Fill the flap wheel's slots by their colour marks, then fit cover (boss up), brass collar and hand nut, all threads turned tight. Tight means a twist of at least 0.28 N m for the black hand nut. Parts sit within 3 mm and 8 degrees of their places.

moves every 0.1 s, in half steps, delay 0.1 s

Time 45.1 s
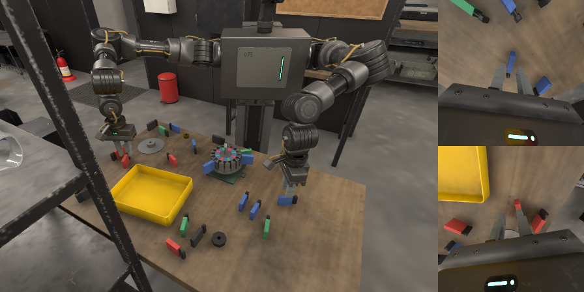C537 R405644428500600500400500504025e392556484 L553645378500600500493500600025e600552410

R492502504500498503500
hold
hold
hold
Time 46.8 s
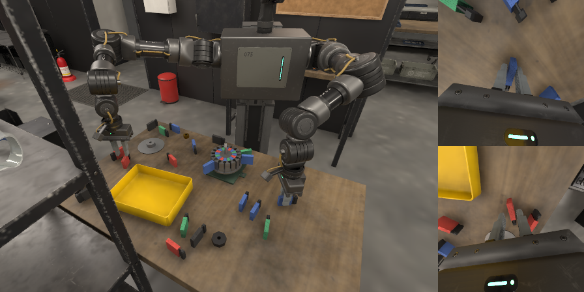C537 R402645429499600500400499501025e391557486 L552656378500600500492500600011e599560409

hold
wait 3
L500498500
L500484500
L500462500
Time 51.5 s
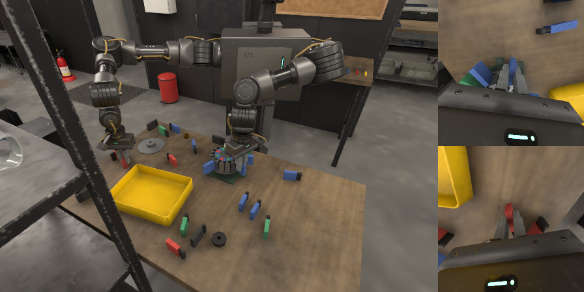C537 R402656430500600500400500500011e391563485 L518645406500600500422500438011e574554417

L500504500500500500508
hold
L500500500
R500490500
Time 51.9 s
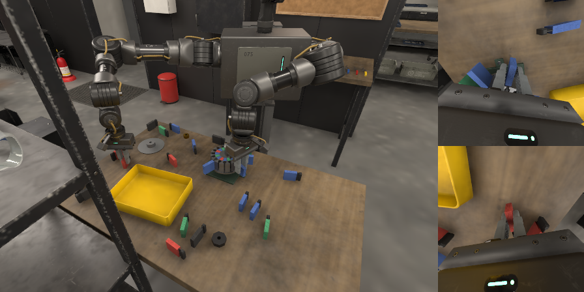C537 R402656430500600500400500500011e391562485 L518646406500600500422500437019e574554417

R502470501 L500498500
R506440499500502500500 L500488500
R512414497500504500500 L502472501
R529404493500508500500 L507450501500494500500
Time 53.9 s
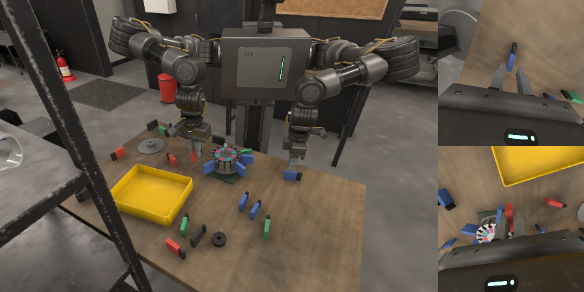C537 R480631408500600500409500541011e432540439 L564645408500600500483500401025e619549411

R565518483500510500500
R536516490500506500500 L499500502
R514508496
hold
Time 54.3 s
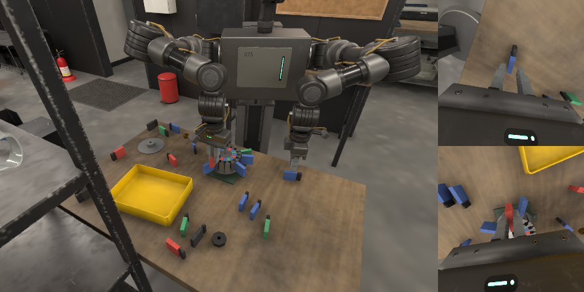C537 R494634404499600500412499548011e444541431 L565645408500600500483500401025e620549411

hold
R500500500
L500502500
R500506500 L497516500
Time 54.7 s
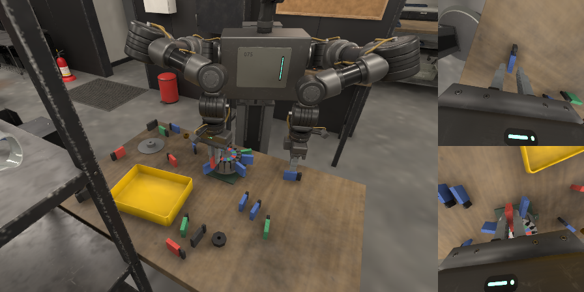C537 R494634404500600500412500548011e444542431 L565645408500600500483500401025e619549411

R497512503 L494532501
R497520503 L494542501
R499524502 L498544499
R500530500 L500536500
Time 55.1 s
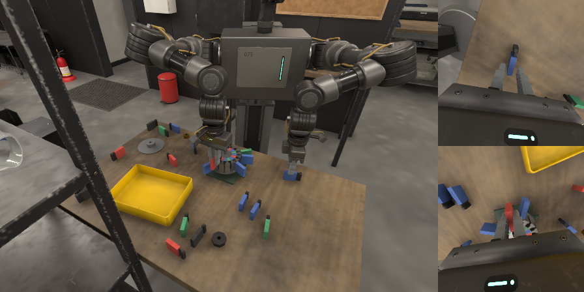C537 R494636404500600500412500548011e444543431 L564650408500600500483500401025e618553410

R500536500 L502526501500500500475
R500538500 L500512500
R499532502 L500506500
R499522502
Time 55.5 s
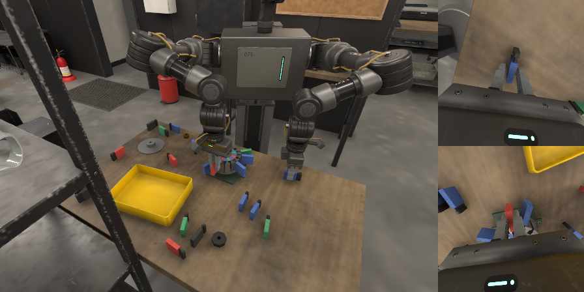C537 R494643404500600500412500548011e445548429 L564656408500600500483500401018e617558409

R500514500500500500510
R500506500500500500508
R500502500
hold
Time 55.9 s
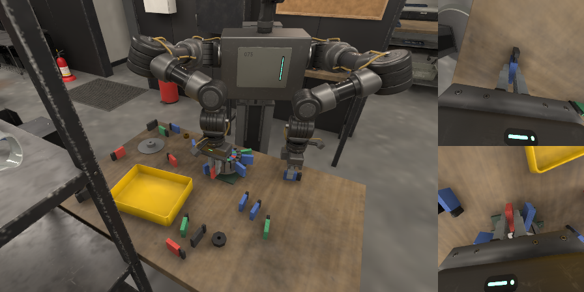C537 R494646404500600500412500548019e445551428 L564656408500600500483500401011e617558409

R500500500 L500498500
L502480501e502480504
R500494500 L499458502e505464507
R499476502 L496428505500506500500e503444512
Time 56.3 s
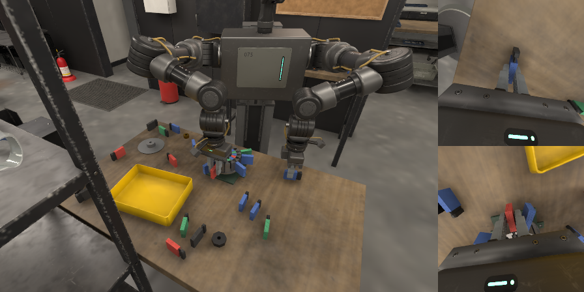C537 R494646404500600500412500548019e444551428 L564654408500600500484500401011e617557409

R497454503500502500500 L490412510500516500500e502432517
R492434507500514500500 L481408521500526500500e492428519
R482426513500526500506 L469420532500536500500
R467432522500536500500 L456432542500540500500
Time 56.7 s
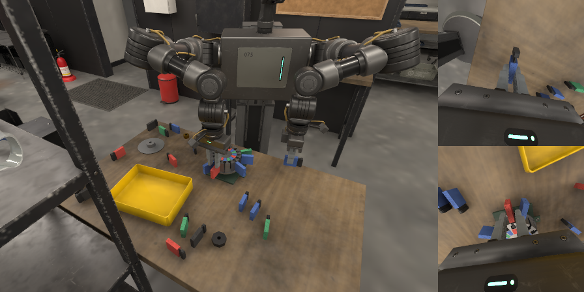C537 R493636405500600500415500553019e443546430 L561637411500600500471500404011e618544412

R450450534500540500500e452466541 L447450547500542500500
R438474542500542500500e439482544 L437470550500542500500
R432498546500542500500e438488545 L428492548500542500500
R432520546502542501500e445496540 L424514544500542500500
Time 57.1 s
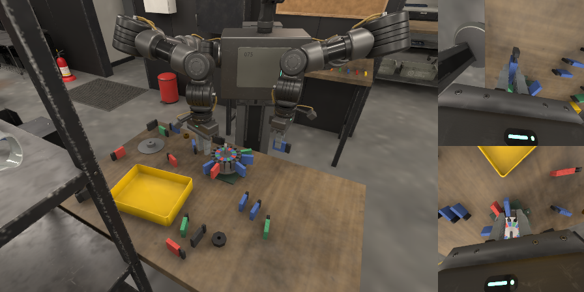C537 R483628412500600500433501574025e433539438 L550628420500600500445500417011e609535415

R437534544502540501500e446510536 L424530537500540500500
R441544542500542500500e445526533 L424532537500542500500
R442546541500542500500 L424524537502540501500
R440544539500542500500 L425512540500540500500
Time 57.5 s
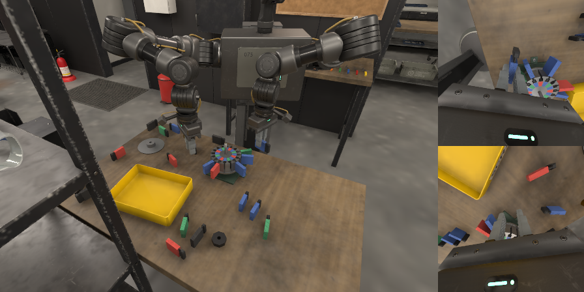C537 R470635420500600499458501591025e422540446 L535633428500600500423500436011e592538416

R436540538500540500500 L429502541500536500500
R434536534500540500500 L444496535500530500500
R435530530502538501500 L462496526499528502500
R447520522502530501500 L482498513499550502500e479488514
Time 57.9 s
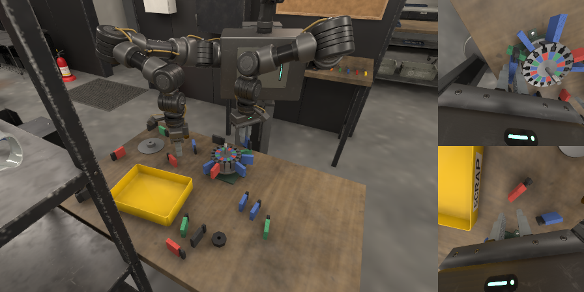C537 R457643428500600500485500599025e411548454 L522634435501600500410501456011e577539420

R462512513500528500500 L495498503502582501500e490480512
R481504505500550500500 L501498498502604501500
R494500501500580500500e499496504 L501498498500612500500
R500498500500604500500 L503500500500616500500
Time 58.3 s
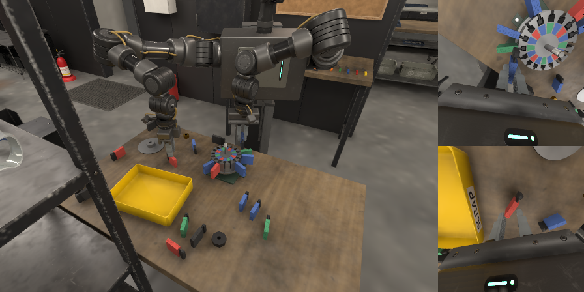C537 R450645430500600500515500599025e404552461 L520634436500600500401500512011e574536423

R500498500500608500500 L502500501500612500500
R500500500502588501500 L502500501500588500500e494480513
R500500500500558500500 L500500500500558500500
R503500500500528500500 L500500500500528500500
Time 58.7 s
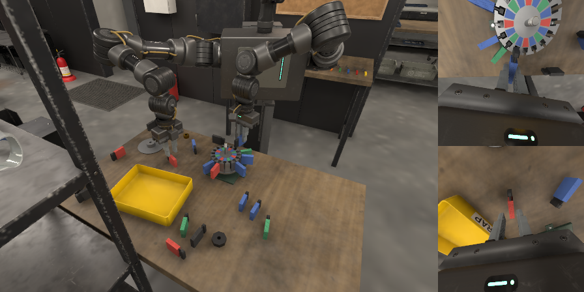C537 R450645430500600500572500569025e404552461 L521634436500600500431500572011e573532425

R502500501500510500500 L500500500500510500500
hold
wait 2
L501500498
R500502500 L504502498
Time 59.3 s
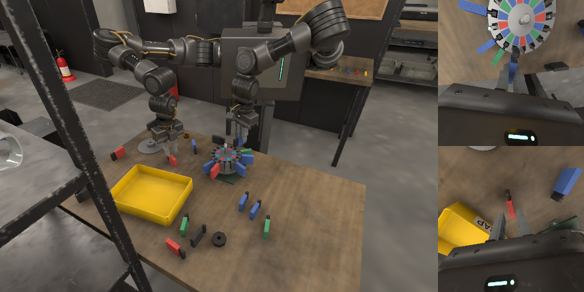C537 R450645430500600500577500563025e404552461 L521634436500600500437500578011e573531426

R503514500 L503506500
R503530500500498500500 L502510501
R502542501 L500516500500502500500
R500546500 L500522500
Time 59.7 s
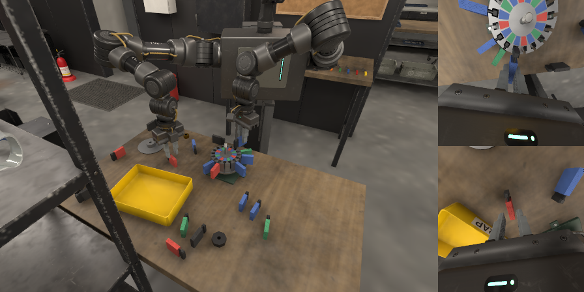C537 R451648430500600500577500564025e404554460 L521635436500600500437500578011e573532426

R500538500e503518490 L500530500
R500526500500500500475 L500536500
R500512500 L500536500
L500532500
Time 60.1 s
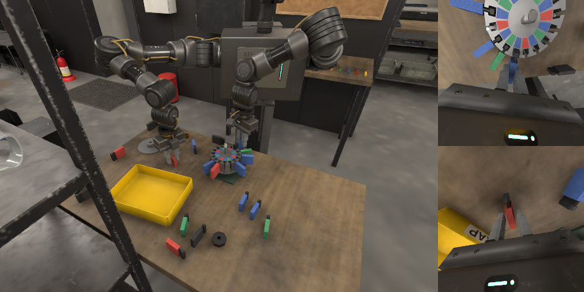C537 R451656430500600500577500564025e405558458 L521641436500600500438500578011e571536424

R500500500 L500524500
L500514500500500500510
L500506500500500500508
hold
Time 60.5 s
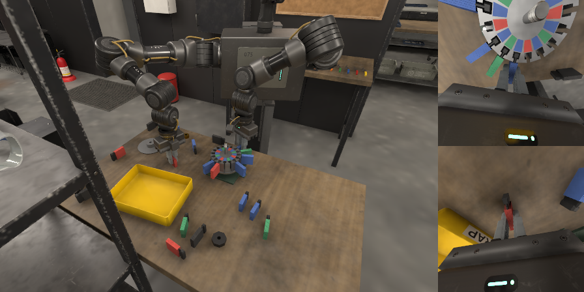C537 R451656430500600500577500564011e405558458 L521646436500600500438500578011e570540423

hold
R500498500
R500480500
R503458500 L502494501
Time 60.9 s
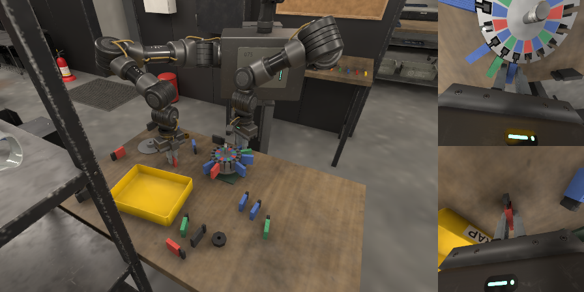C537 R451656430500600500577500564011e405558458 L521646436500600500438500578019e570540423

R513428493500498500500 L502476501
R524410486500496500500 L503456500499498502500
R544402474500492500500e537430483 L506438499499488502500
R559408465502488501500 L511428499500476500506
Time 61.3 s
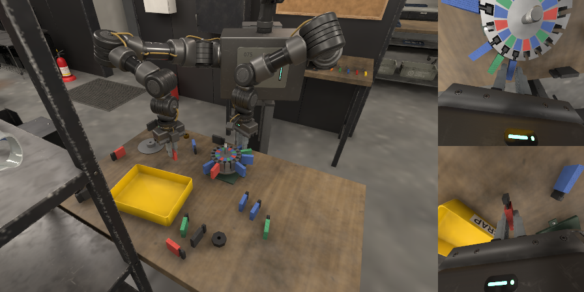C537 R453644429500600500576500565011e406551459 L521642436500600500437500578019e571537424

R572414455502486501500 L518424494500466500500
R576424453500486500500 L527430491500460500500
R584432449498486499500 L537438489500458500500e553458504
R587448449500486500500 L548448488501460498500e558462501
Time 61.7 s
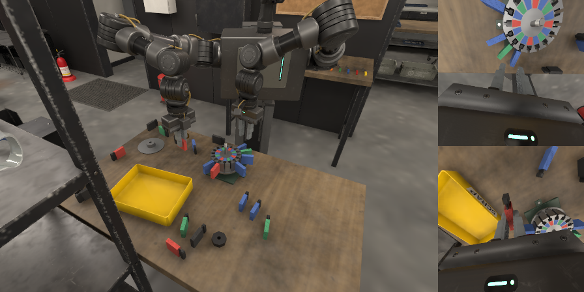C537 R466626421500600500570500571011e417538452 L524627435500600499422500563025e579528425

R593480454500486500500 L559460483501460498500e567470497
R597514459500486500500 L566472481500458500500
R599546472498486499500 L570484479500458500500
R597558485498486499500e582526443 L572490478500460500500
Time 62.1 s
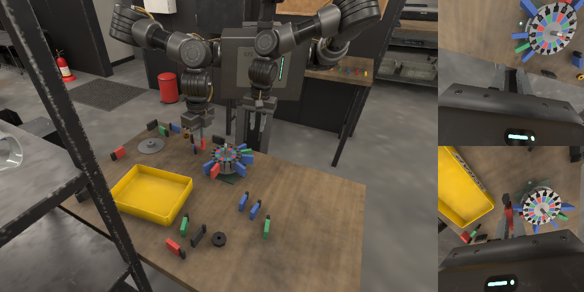C537 R484621412500600501563500578011e434533441 L535619432500600499408500538025e591521425

R600554500498486499500 L572496481501460498500
R606540508500486500500 L572498481500460500500
R611524512500486500500 L575500480500458500500
R604514511500488500500 L575502480500458500500
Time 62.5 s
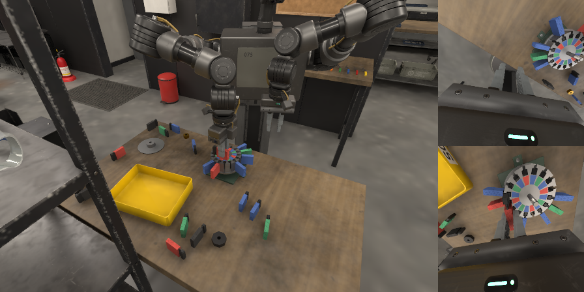C537 R504632410500600500555500584011e452538430 L549617428500600500401500511025e606521423

R582508509498490499500 L573500479501460498500e570500502
R558506508498494499500 L570500479501460498500e569500507
R529502505 L567498480500462500500e569502509
R510500503500498500500 L565500483500464500500e567506510
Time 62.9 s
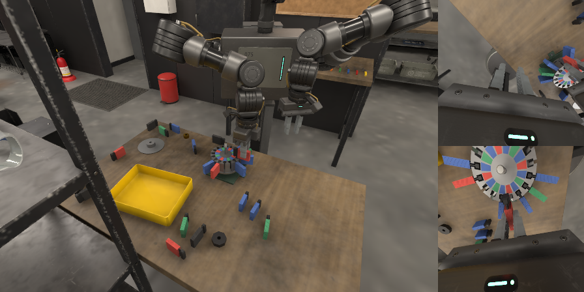C537 R522634412500600500549500587011e467540425 L565617423500600500402500482025e621522423

L552500486500470500500
L536500490500480500500
R497500500 L517500495498490499500
hold
